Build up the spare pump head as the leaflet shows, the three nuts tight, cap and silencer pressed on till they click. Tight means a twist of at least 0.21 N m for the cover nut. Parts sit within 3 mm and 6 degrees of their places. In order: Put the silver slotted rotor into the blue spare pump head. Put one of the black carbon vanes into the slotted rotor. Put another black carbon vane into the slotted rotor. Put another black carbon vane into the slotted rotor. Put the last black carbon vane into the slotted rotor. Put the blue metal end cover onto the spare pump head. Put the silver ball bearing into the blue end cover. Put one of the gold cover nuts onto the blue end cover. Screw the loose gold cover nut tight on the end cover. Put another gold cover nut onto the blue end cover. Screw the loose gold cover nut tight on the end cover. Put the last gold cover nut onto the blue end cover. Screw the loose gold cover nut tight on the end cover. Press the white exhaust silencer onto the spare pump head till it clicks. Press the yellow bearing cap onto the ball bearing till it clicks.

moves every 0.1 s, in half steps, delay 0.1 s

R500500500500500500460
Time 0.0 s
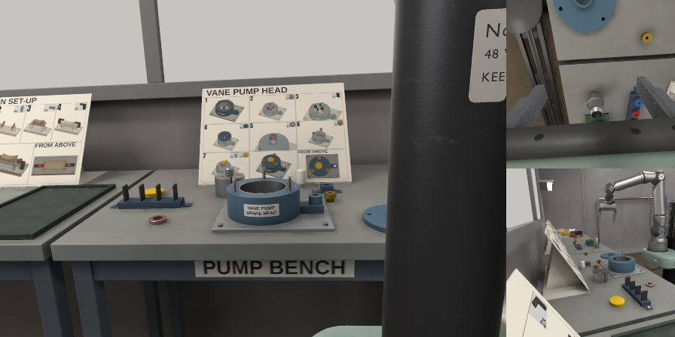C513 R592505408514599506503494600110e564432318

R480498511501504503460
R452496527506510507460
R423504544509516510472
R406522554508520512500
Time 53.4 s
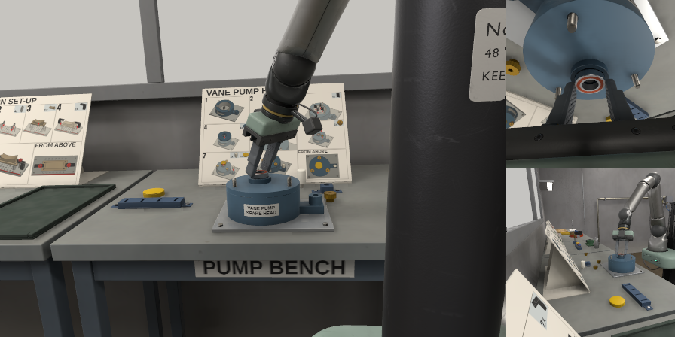C513 R501545430469590530432501427035e547440344

R500508500
R500506500
hold
hold
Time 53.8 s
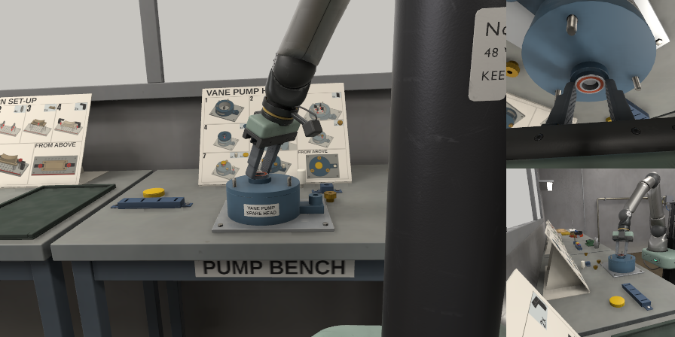C513 R501546430469590530432501427035e547440345

R500502500500500500512
hold
hold
R500500500
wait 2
R509486515502480490500
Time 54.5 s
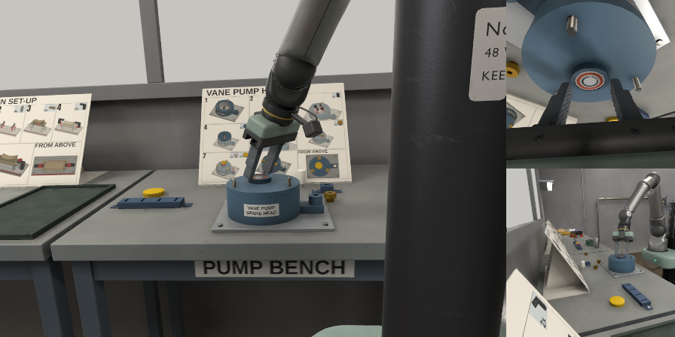C513 R501547430469590530432501427047e547440345

R518472529505458478497
R525478543506440470500
R531490550506424466500
R535500556503418467500
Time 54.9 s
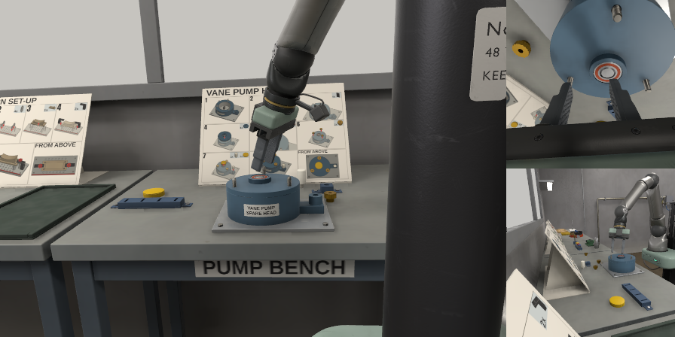C513 R506542437476594523463513408044e547443351

R535502556502416468500
R534506558500414470500
R535510556496414472500
R533522555493412475500
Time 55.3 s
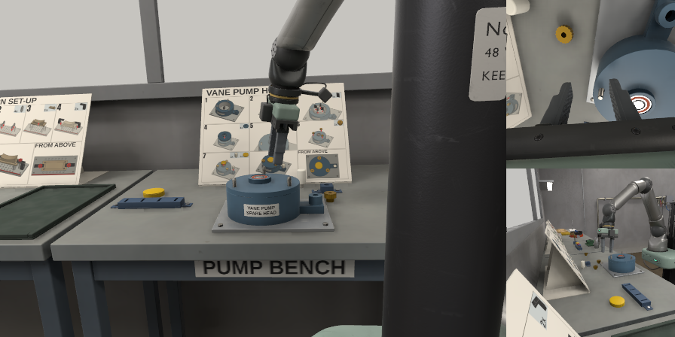C513 R513543450488599511530515406044e547452366

R532536553491416479500
R527558544492434484500
R520570530494452489500
R509560515498474495500
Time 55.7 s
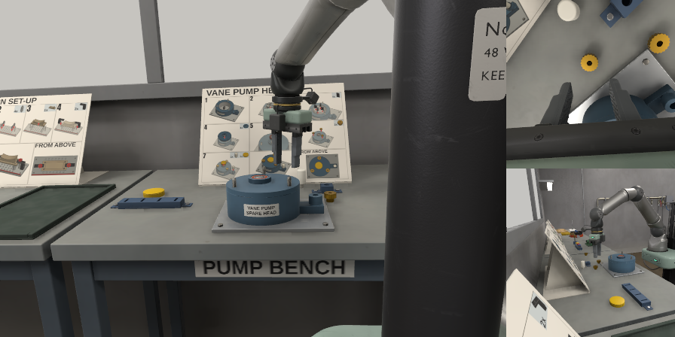C513 R520553460499600501577501437044e547465380

R502542505
R500522500500500500500
hold
hold
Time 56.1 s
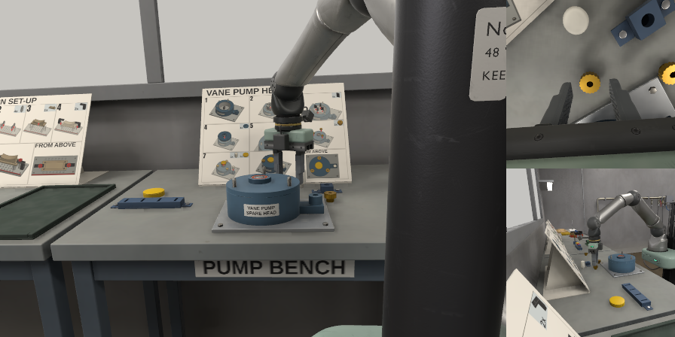C513 R521561461500600500582500443044e547468382

hold
R498512499
R498524499
R498524499
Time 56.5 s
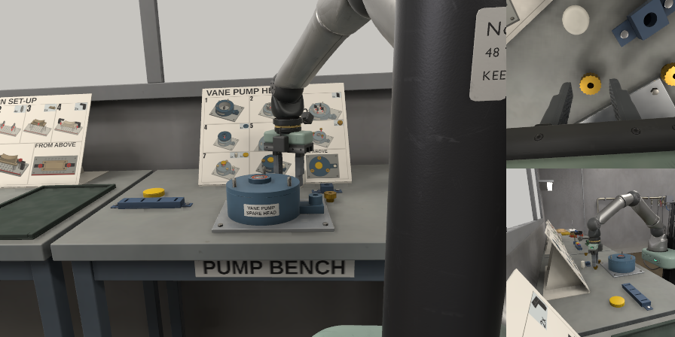C513 R520563461500600500582500442044e547468383

R500516500
R500510500
R500506500
hold
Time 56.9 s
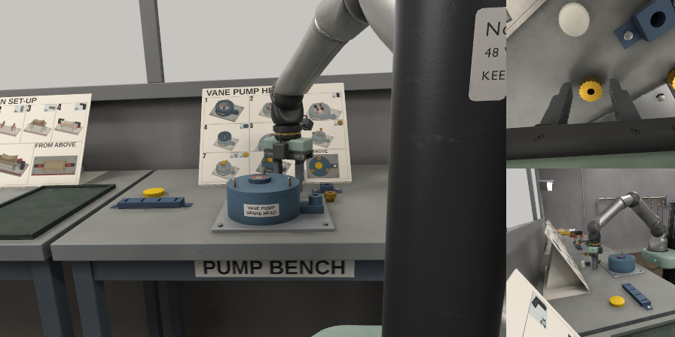C513 R520566461500600500582500442044e547469383

R500500500500500500460
R500500500500500500460
R500500500500500500460
R500500500500500500490
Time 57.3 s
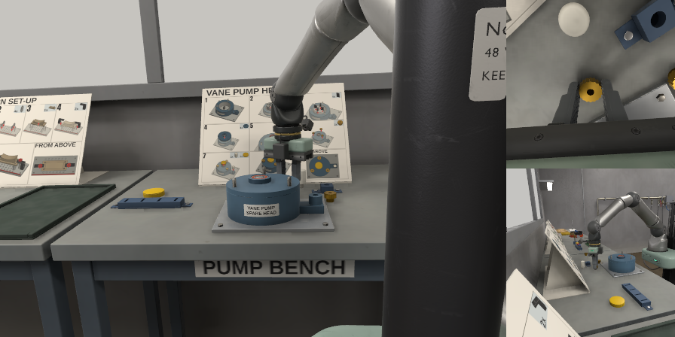C513 R520566461500600500582500442026e547469383

R500500500500500500490
R500500500500500500490
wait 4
R494474493500488500500
R488446486500472500500
R479430474500450500500
R472434464500428500500e519464471
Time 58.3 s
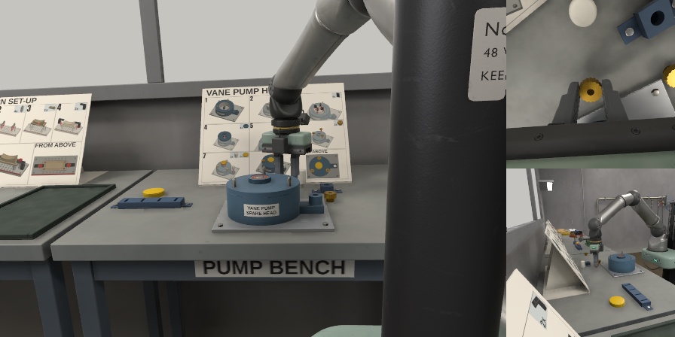C513 R519558459500600500590500455026e548464379

R467436460500418500500
R467440460498416499500
R464444461500416500500
R466450462500420500500
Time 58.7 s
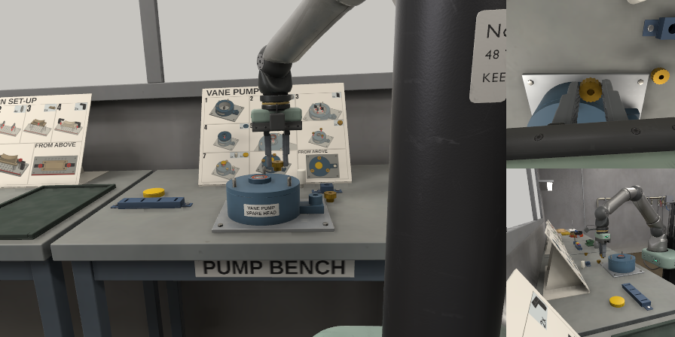C513 R511545451500600500599500517026e551457373

R472464464500430500500
R477484473498442499500
R487506486498466499500
R493522495
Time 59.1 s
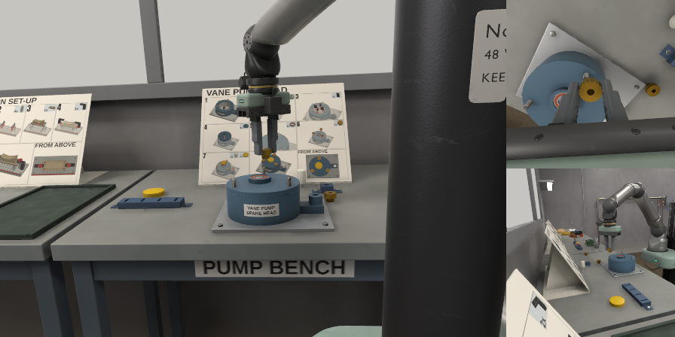C513 R505538444500600500579500561026e552455370

R498518499
R500506500
hold
hold
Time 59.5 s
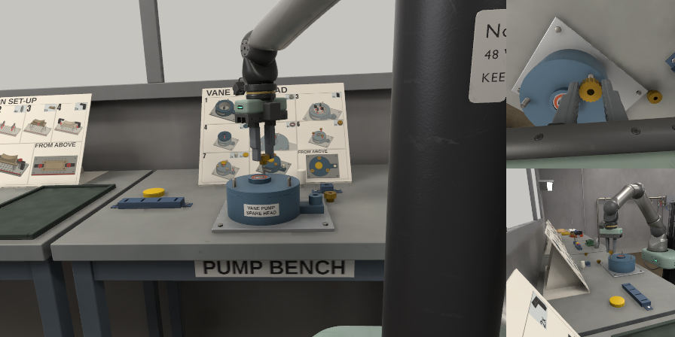C513 R505542443500600500578500562026e552455371

R500508500
R501518498
R501524498
R500522500
R500514500
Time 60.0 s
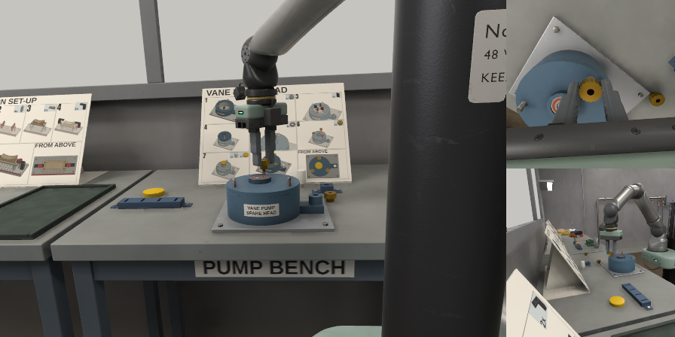C513 R505545443500600500578500562026e551456372

R500506500
hold
hold
R500502500500544500500
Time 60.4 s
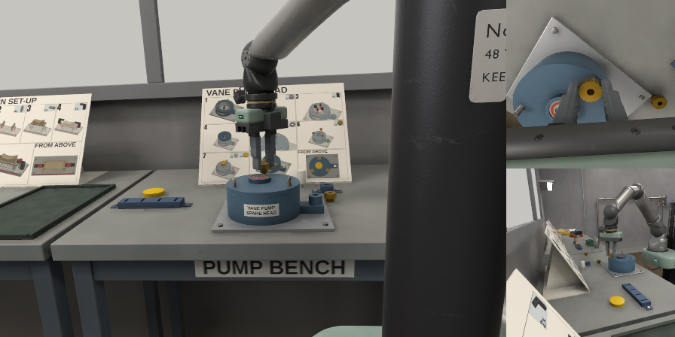C513 R505546443500600500578500562026e551456372

R502502501500590500500
R502502501500608500500
R502502501500608500500
R502502501500608500500
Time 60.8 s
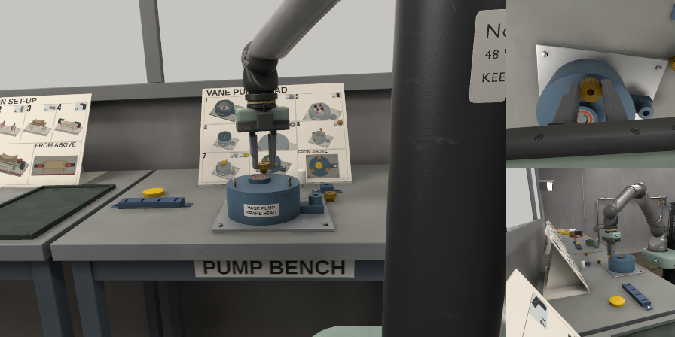C513 R505546443500600500600500493026e546455370

R503502499500608500500
R503502499500608500500
R503502499500608500500
R503502499500608500500e482498492
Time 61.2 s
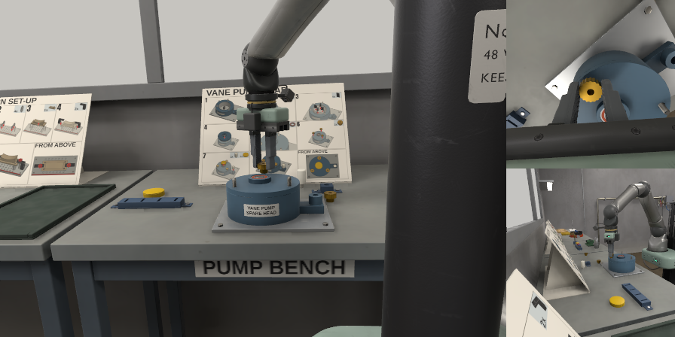C513 R505546443500600500562500422026e541454367

R503502499500608500500
R503502499500608500500
R501502498500608500500
R501502498500606500500
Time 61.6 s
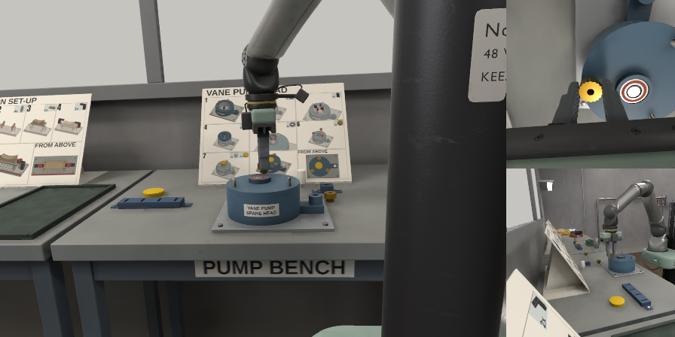C513 R505546443500600500485500401026e536454365

R501502498500606500500
R501502498498608499500
R501502498498602499500
R501502498500562500500
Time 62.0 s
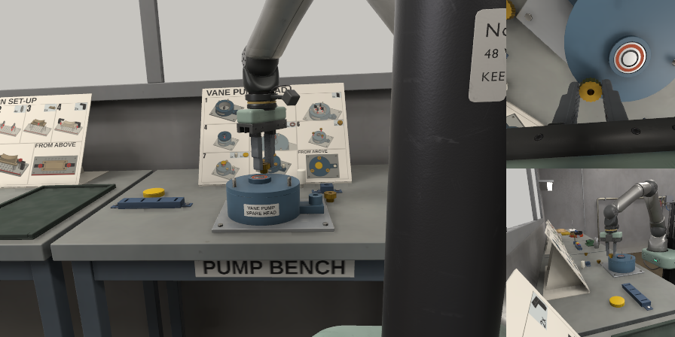C513 R505546443500600500418500442026e530455363

R501502498500520500500
hold
hold
R501502498498452499510
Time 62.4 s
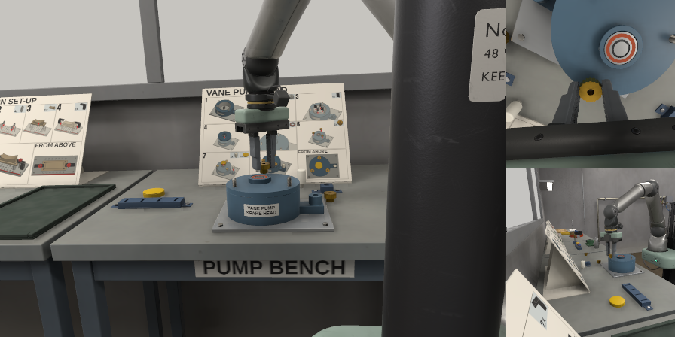C513 R505546443500600501413500450026e530455362

R500502500498404499509
R500502500500388500500
R500500500500386500500
R500498500500388500500
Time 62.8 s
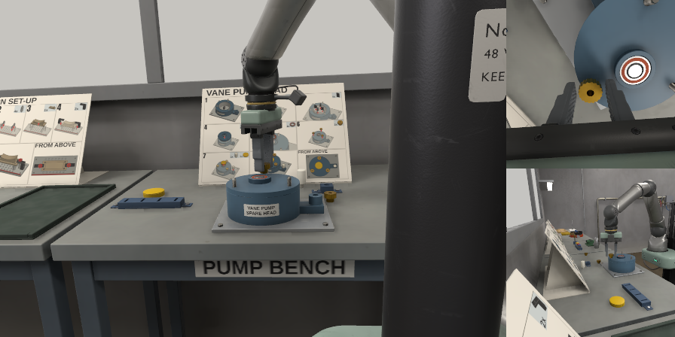C513 R505547443500600500474500403035e535454365

R500500500500388500500
R500500500500388500500e533500514
R500500500500388500500
R502500501500388500500
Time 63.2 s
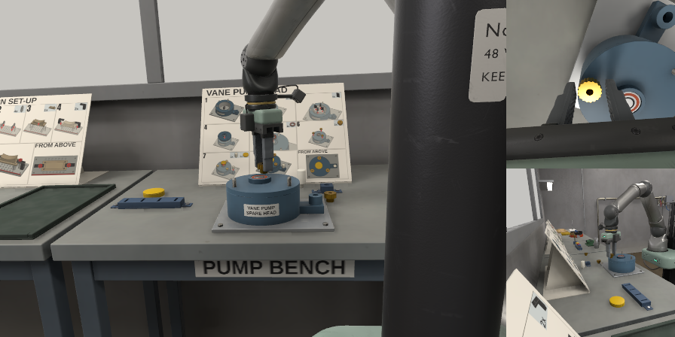C513 R505547443500600500556500417035e541454367

R500500500500388500500
R500500500500388500500
R500500500500388500500
R500500500500388500500
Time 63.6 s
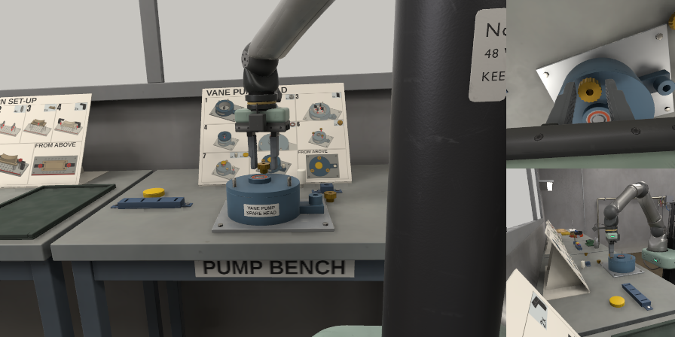C513 R505547443500600501599500489035e547455369

R500500500498388499500
R500500500498388499500
R500500500500388500500
R500500500500388500500
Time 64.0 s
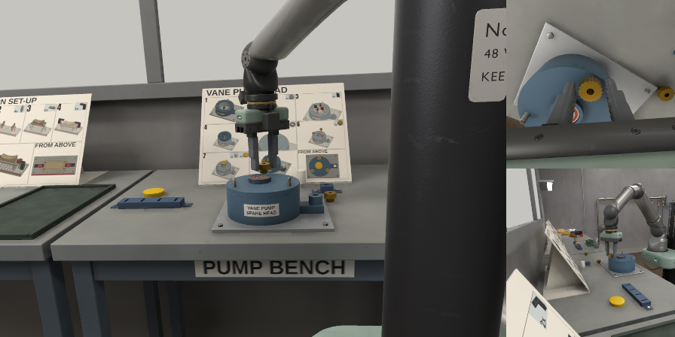C513 R505547443500600500573500568035e552456372

R498500499500388500500
R500500500500390500500
R500500500500390500500e532514518
R500502500500388500500
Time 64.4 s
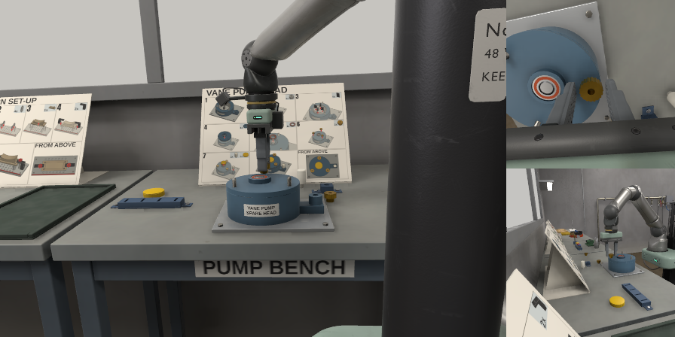C513 R505547443500600500496500600035e558459376

R502500501500388500500
R500500500500388500500
R499500502500388500500
R500502500500388500500
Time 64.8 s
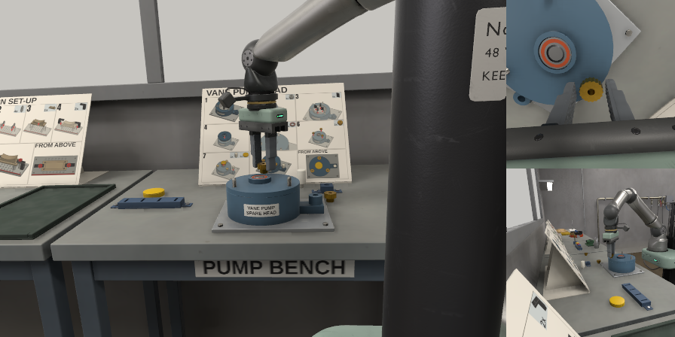C513 R505547443500600500422500562035e564462379

R500500500500388500500
R500500500500388500500e529524519
R500500500500388500500
R500500500500388500500
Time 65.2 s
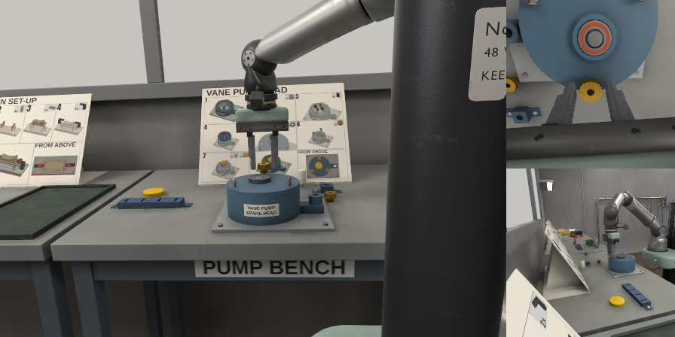C513 R505547443500600500402500481035e570467383

R500500500500404500500
R500500500500486500500
R500502500500572500465
R498500499500610500500
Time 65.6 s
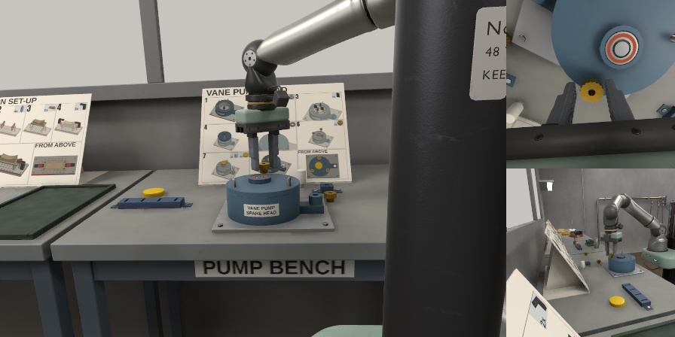C513 R505547443500600500405500468027e570468383

R500500500500618500500e481480483
R500500500500616500500
R500500500500616500500
R500500500500616500500
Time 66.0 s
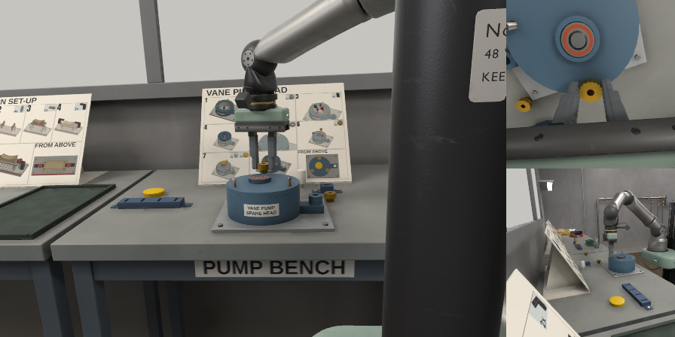C513 R505547443500600500416500554027e565463380

R500500500500616500500
R502500501500616500500
R503500499500616500500
R503500499500616500500
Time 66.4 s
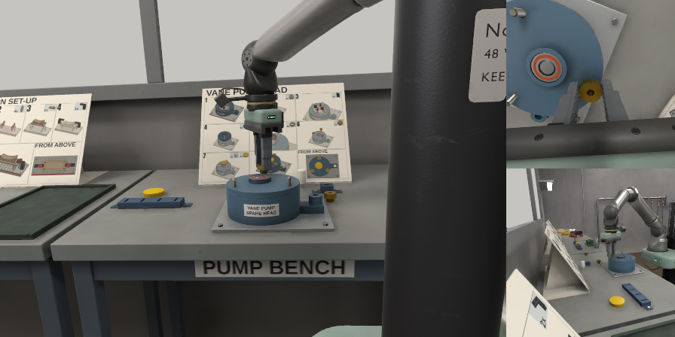C513 R505547443500600500489500599027e558459376

R501500498500616500500
R501500498500616500500
R501500498498616499500
R501500498498616499500e476494490
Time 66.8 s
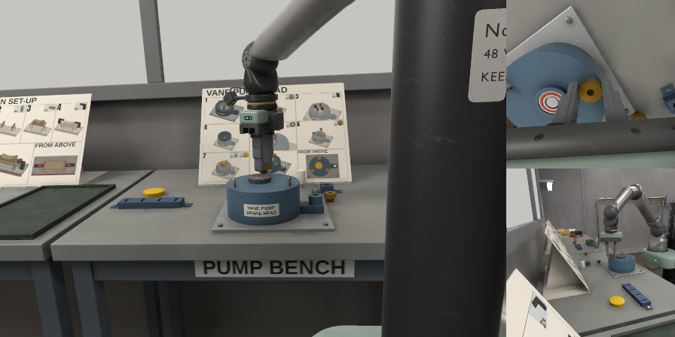C513 R505547443500600500570500571027e552456372

R501500498500616500500
R501500498500618500500
R501500498498616499500
R501500498498616499500
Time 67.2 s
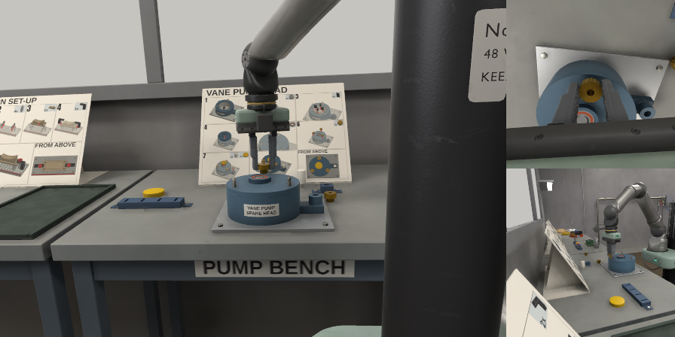C513 R505547443500600500600500490027e546455370

R501500498500616500500
R501500498500616500500
R501500498500616500500
R501500498500616500500
